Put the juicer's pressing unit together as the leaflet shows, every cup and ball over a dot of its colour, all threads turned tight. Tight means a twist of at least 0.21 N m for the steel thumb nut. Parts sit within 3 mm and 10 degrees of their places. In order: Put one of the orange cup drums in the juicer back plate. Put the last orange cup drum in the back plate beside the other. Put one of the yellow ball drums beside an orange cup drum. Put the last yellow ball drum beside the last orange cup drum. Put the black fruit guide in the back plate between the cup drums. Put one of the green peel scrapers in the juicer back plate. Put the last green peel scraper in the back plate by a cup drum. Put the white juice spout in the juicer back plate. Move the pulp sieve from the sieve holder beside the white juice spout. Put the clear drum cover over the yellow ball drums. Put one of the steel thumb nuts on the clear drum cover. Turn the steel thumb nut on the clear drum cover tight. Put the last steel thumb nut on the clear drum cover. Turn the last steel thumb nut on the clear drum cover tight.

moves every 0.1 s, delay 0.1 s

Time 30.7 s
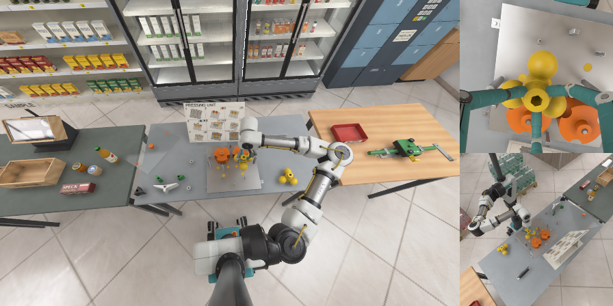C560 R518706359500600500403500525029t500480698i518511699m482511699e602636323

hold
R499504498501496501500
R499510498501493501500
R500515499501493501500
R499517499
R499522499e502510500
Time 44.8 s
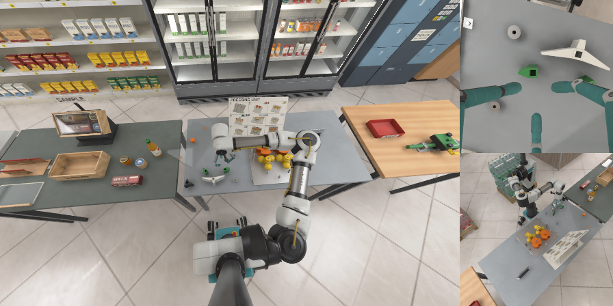C560 R487713357500600500402500520048t500470700i526515699m474515699e578636338

hold
hold
hold
hold
hold
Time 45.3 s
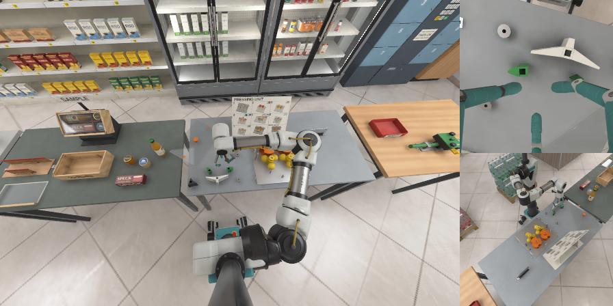C560 R487713357500600500402500520048t500470700i526515699m474515699e577636337

hold
R485502493500494500500 B500500500
R473505487500487500500
R457510479500477500500
R445514473500470499500
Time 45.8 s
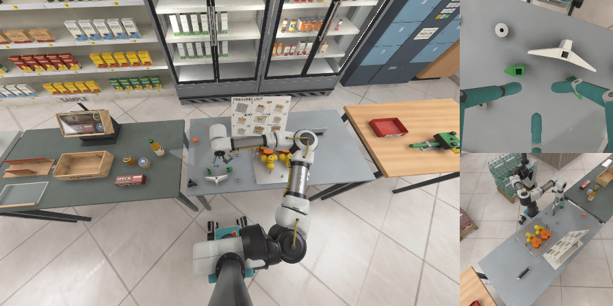C560 R482714355500600500401500514048t500470700i526515699m474515699e572636339

R435516468500464499500e439510512
R430517466500462500500e435510509
R428518464500461500500e431512505
R429518464500461501500e433515501
R433519467500463501500e436515497
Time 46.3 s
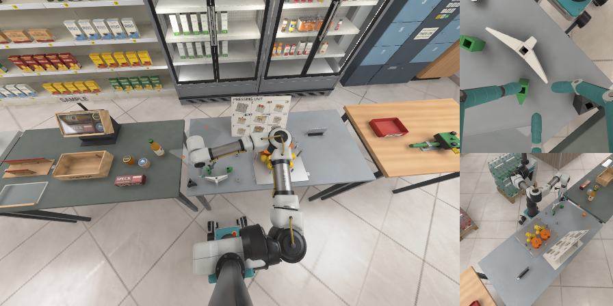C560 R456720342501600500407501463048t500470700i526515699m474515699e546640343

R441520471500467501500
R459521479500476501500
R476521487501485501500
R490515494
hold
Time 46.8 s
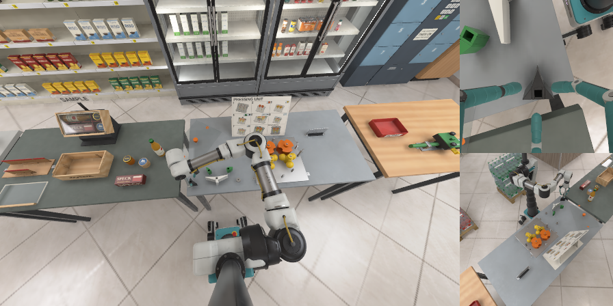C560 R434730332501600500431500427048t500470700i526515699m474515699e525647342

R499501499500499500500
hold
hold
hold
R500507498500501500500t500505500i496498500m504498500
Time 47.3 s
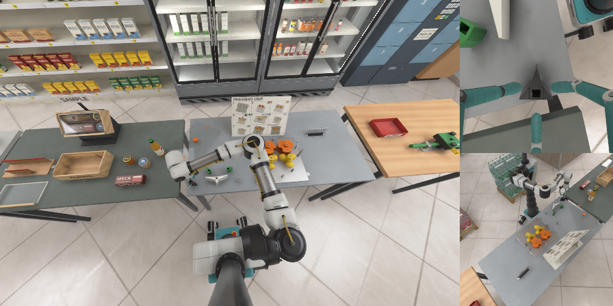C560 R433732332501600500433500425048t500470700i526515699m474515699e524648342

R501514498
R501519498500501500500t500505500m504498500
R500518500t500505500i497498501m504498501
R500513499t500505500i497498501m503498501
R499506499t500505500i496498500m504497500
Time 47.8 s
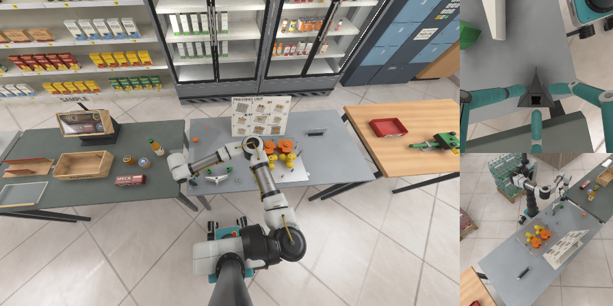C560 R434738332500600500432500426036t500477700i522513700m479512700e524651342

Rt500505500i495497500m505497500
Rt500505500i495497500m505497500
Rt500506500i495497500m505497500
Rt500500499i495497500m500499500
Rt500505498i494496498m507495497
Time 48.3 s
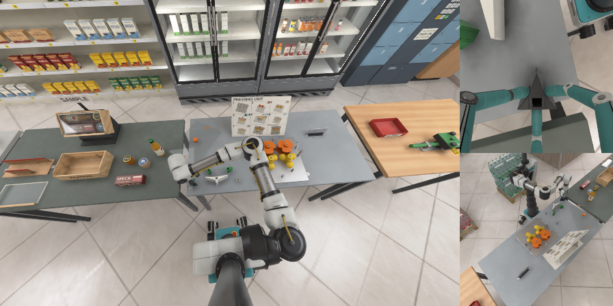C560 R434739332500600500432500426025t500483700i517510700m483511701e524652342

Rt500511496i486492495m515490494
Rt500517495i482490493m521488492
Rt500513496i486492494m517491494
R500494499500501500500i486492494
R500484499m516490494
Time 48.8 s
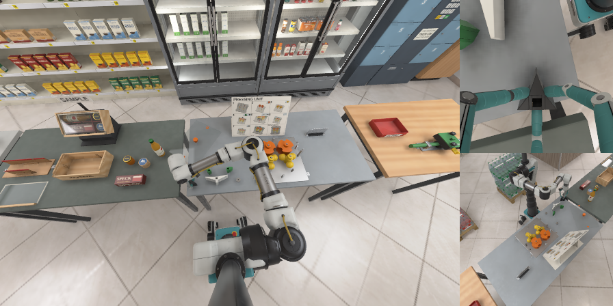C560 R434739332500600500432500426023t500484699i515509700m484510700e524652342

R506470503500503500500m516489494
R516458509500506500500e520476503
R532456518500510500500e534472504
R547460527500513500500
R559471534500515500500
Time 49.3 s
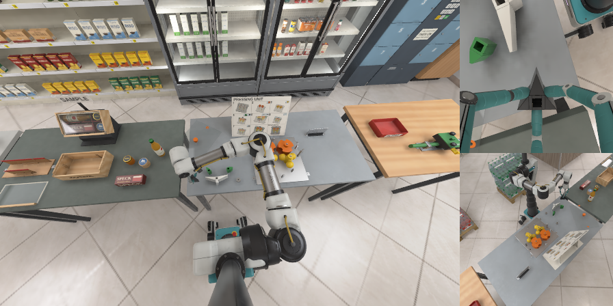C560 R441725336500600500427500432023t500484699i515509700m484510700e530645343

R566481537500516499500
R568488539500517499500
R569491539500517499500e565496494
R569492539500517499500e563496490
R568493539500517499500e560497488
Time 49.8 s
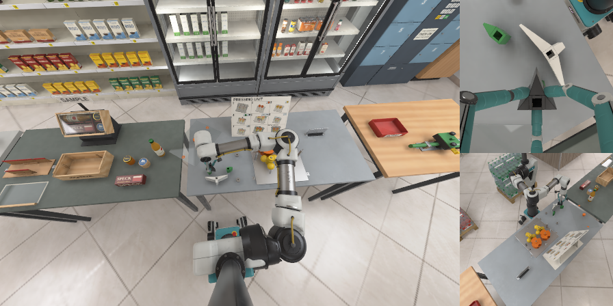C560 R469718352500600500412500452023t500484699i515509699m484510700e557640343

R568492539500517499500e556498485
R568493539500516500500e554501483
R568492539500516500500e550500481
R569492540500516499500
R569492539500517499500
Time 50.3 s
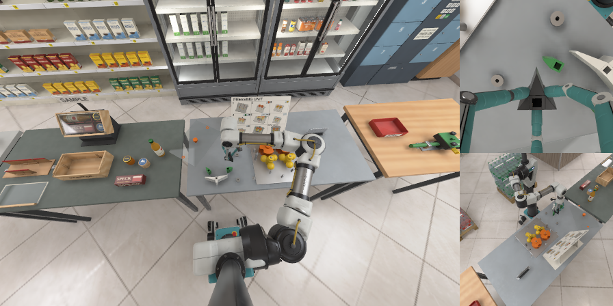C560 R499715370500600500403499475023t500484699i515509699m484510700e582640336

R568492539501517499500
R568492539501517499500e533503481
R568492539501517499500e527500483
R569492539500516499500e522499485
R569492539500516500500
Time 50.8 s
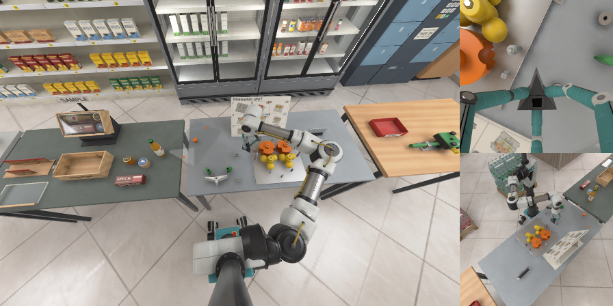C560 R529713387500600500400500500023t500484699i515509699m484510700e597640327

R569492540500516500500
R568491540501517499500
R568494539501517499500e504500497
R568497539501517499500
R564506536501516499500
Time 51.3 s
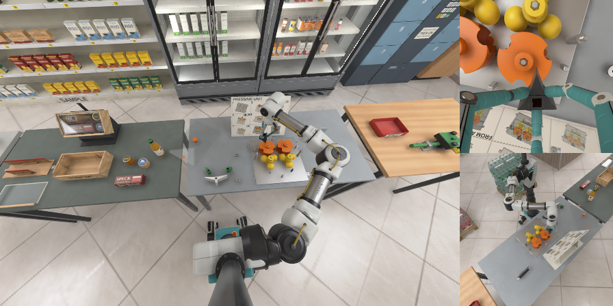C561 R559710404500600499403500525023t500484699i515509699m484510700e602641323

R556520531501514499500i484492494m517488493
R541529523501511499500t500514495i482490492m519487492
R524532513501508499500t500516495i480489492m521486491
R510524505i479488491m522485490
R502513500
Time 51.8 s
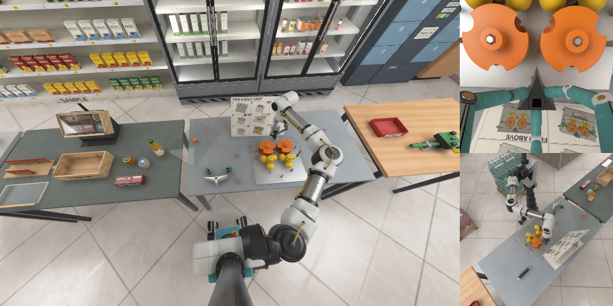C561 R578720415500600499409500542022t500484699i514509699m484509700e600646325

Rm522486491
hold
hold
Rt500511497i486492495m516490494
R499498499
R499500498
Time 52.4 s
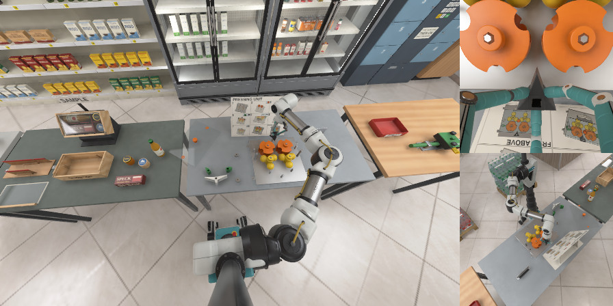C561 R578723416500600500409500542022t500484699i514509699m484509700e600647325

R500504496501499500500i486492495
R500507495
R500509496
R499510497e499502501
R499511498e498503502
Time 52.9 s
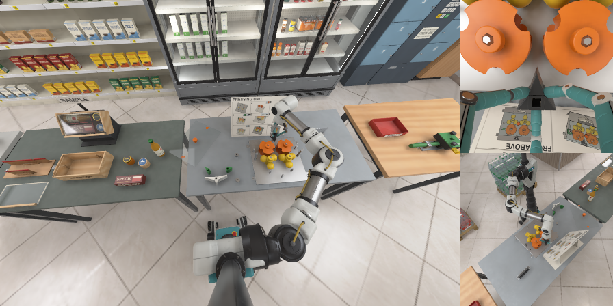C561 R579725415500600501409500542023t500483699i515509699m484509700e601648325

R499514499
R499518499
R499521499
R499521498
R499516498
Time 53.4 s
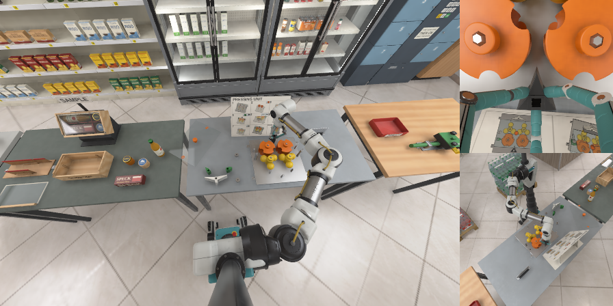C561 R579732415500600501409500542023t500483699i515509699m484509700e601650325

R499509498
hold
hold
R499499499t500510497i489493496m513492495
R499498499t500503499i496498499m505497499
Rt500499500i501500500m499500500
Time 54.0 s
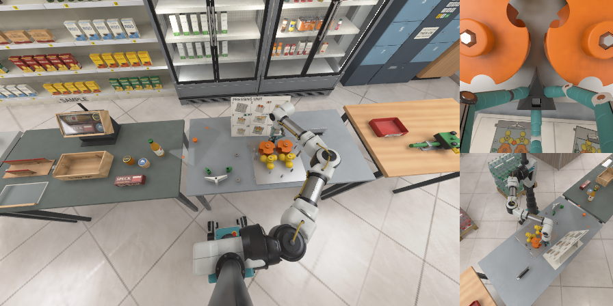C560 R579737415500600501409500542023t500483699i515509699m483509700e601652325

Rt500499500i501501500m499501500
R499497498t500498500i501501500m498501500
R499493498t500498500i502501500m498501500
R498482498t500494500i505503500m496502500
R495471497501501500500t500489500i509505500m492505500
R483461491501502500500
R467459483500503500500i505503500e503481496
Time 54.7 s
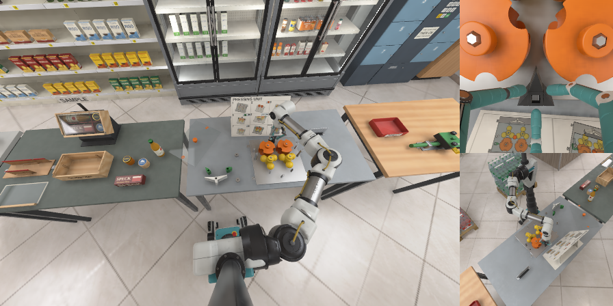C561 R578732415500600501409500542038t500475700i521512700m478513700e602651324

R449467474500504500500m499501499
R437480468499505500500
R429493464499506500500
R427500462499506500500
R428504459499506500500
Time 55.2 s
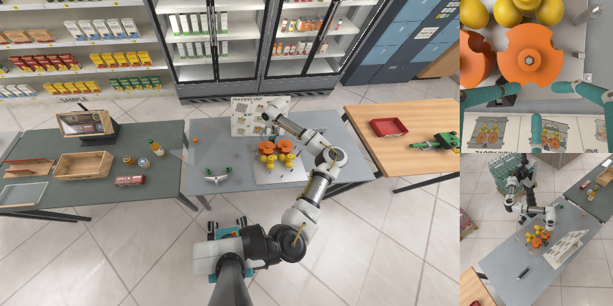C560 R558720405500600502412500547048t500469700i526515700m473515699e602645323

R429505456499506500500e487497509
R431505453499506501500e488496508
R434505451499506501500e486495509
R436506447499506501500
R439505445499506501500
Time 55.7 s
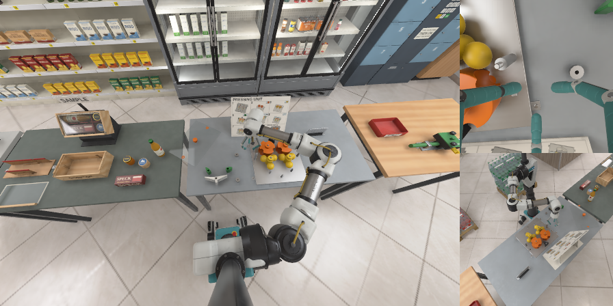C560 R528723387501600501417500555049t500469700i526515700m473516699e597644328

R440505443500506500500
R442505442500506500500
R446507446499505500500e474501514
R454509453499505501500e476502512
R468514467
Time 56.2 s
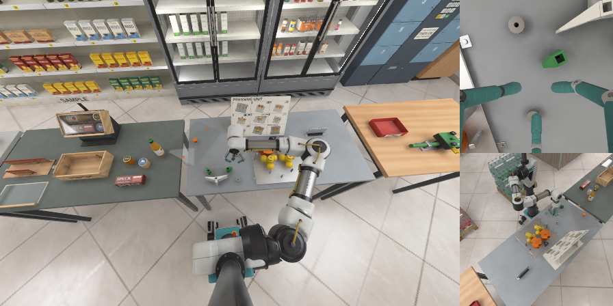C560 R502726364501600501422500562049t500469700i526515700m473516699e587644333

R481516480
R492513490
R497507496
hold
hold
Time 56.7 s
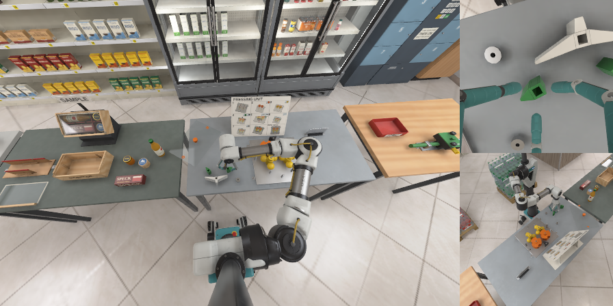C560 R494732355500600500423500564049t500469700i526515700m473516699e583647336

hold
R499507500500501500500t500503500i497498500m502499500
R499515500t500505500i496497500m504498500
R499520499t500505500i496497500
R499519499t500505500i496497500m504498500
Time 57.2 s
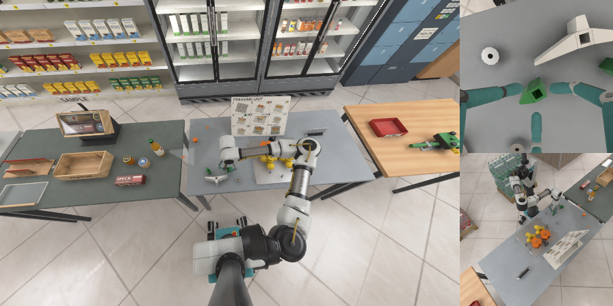C560 R494735355500600500424500565042t500473700i523513700m476514699e582648336

R499513498t500505500i495498500m504498500
R499506499t500505500i495498500m504498500
Rt500505500i495498500m503498500
Rt500505500i496497500m503498500
Rt500505500i496497500m503498500
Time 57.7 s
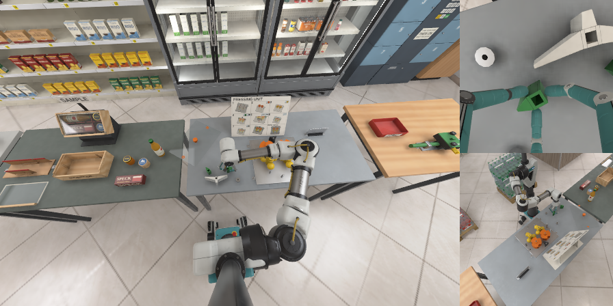C560 R494740355500600500424500565027t500481700i516510700m481511699e582651336

Rt500505500i496497500m503498500
Rt500502499i498499499m501499499
Rt500507497i491495496m508495497
Rt500512495i485491493m516490494
Rt500515495i481489492m519488493
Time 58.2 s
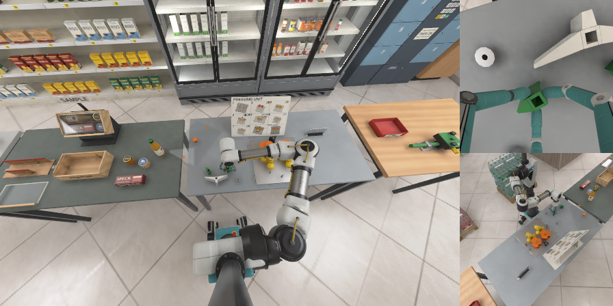C560 R494740355500600500424500565022t500484699i513508699m483510699e582651337

R499494499i483489493
R500485500500501500500i484490494
R509476507500502500500
R523472518500504500500e520482490
R538472530500506500500e529483485
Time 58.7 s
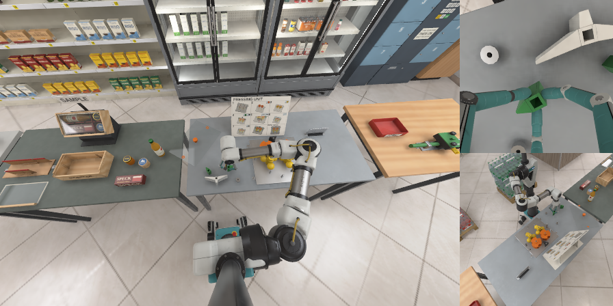C560 R496735356500600500425500566019t500485699i511507698m484510699e583650336

R550476539500508500500
R556479544500509499500
R559481546500509499500
R559482546500509499500
R559482546501509500500
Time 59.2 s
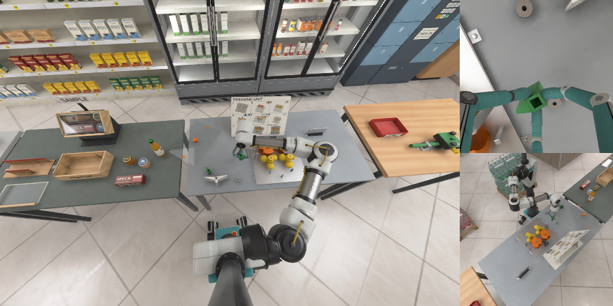C560 R518725374500600499433501575019t500485699i511507698m484510699e596645329

R555484543501508500500i485490494m517487493e517495488
R550487539501507499500
R539494530500506499500
R525503520
R513508510
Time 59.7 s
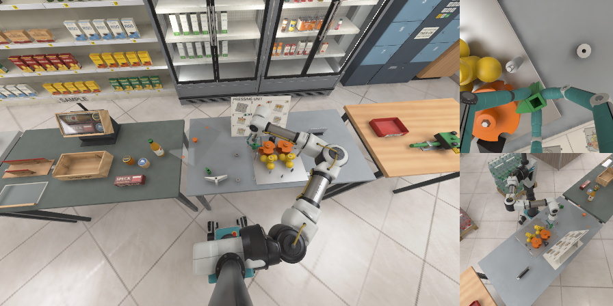C560 R539720391500600499442500581019t500485699i511507698m484510699e602643324

R504507503501501499500
hold
hold
hold
R497502498501500498500
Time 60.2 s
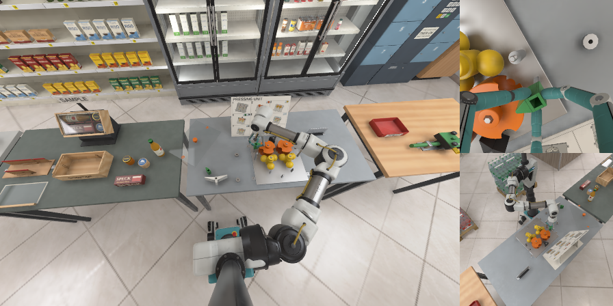C560 R542722392500600500443500582019t500485699i511507698m484510699e602644324

R495506497501499497500
R495509497501499497500
R497510497i486490494m517486492
R499511498
R500513499
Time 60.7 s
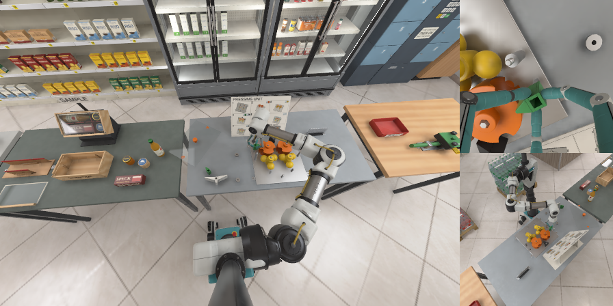C561 R541726392503600501442501582019t500485699i511507698m484509699e601645324

R499517499
R499520499
R499521499
R499519499
R499512498
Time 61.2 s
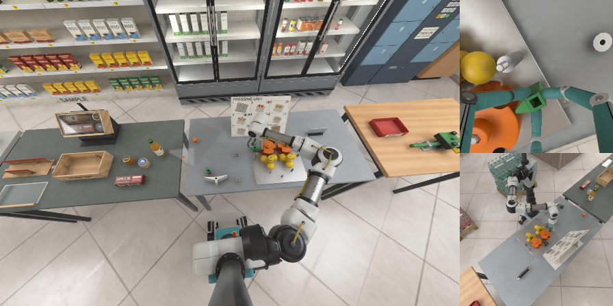C560 R541734392503600501443502582019t500485699i511507698m484509698e601649325

Ri487491495
R499501498
Re500498500
hold
R499499499
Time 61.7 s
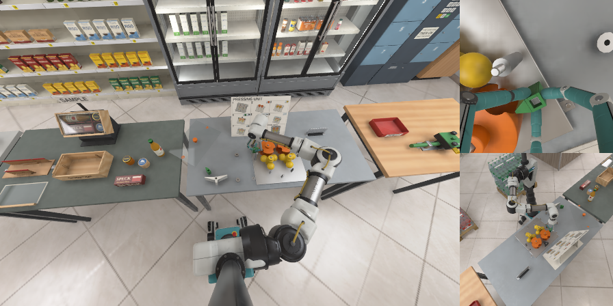C560 R541737392503600501443501582019t500485699i511507698m484509698e601650325

hold
Rt500507498i494495498m509493497
Rt500501500i500500501m500500501
R499498499t500499500i501500500m499500500
Rt500498500i501501500m499501500
R499497499i502501499m499501499
R499496499t500498500i502501500m498501500
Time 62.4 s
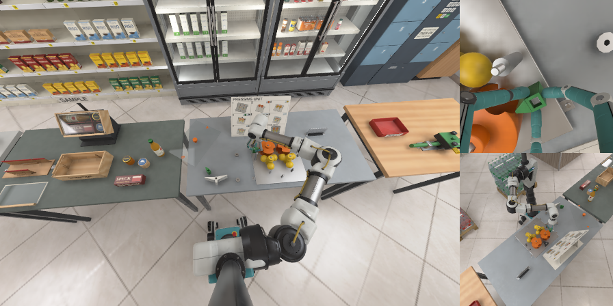C560 R541737392503600501443501582024t500482699i513508699m482511699e601649325

R499488499t500491500i509505500m493504500
R499477498t500488500i511506500m491505500
R491466495i510505500m494504500
R477459488500499500500m498501500
R460463479499498500500i502501501e488484507
